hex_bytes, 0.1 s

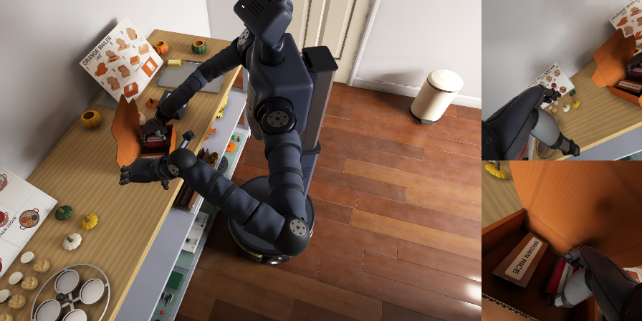R -420 1053 875, 0 100 0, -100 0 -3, 76, tips 15 2 125, 21 93 126, 4 94 125, -13 93 121, -27 93 108. L -305 764 489, -25 97 7, 93 26 -26, 96, tips 15 12 123, 21 -106 124, 4 -107 125, -12 -107 122, -28 -104 102. Base. Camera 1951, -3 81 59, 100 3 0

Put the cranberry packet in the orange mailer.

8008008008008008002D28007EC7FE80080E80080080E8007FF80F80080080F7F4800800800800800800000800800800800800800800800800800800800800800800800800800
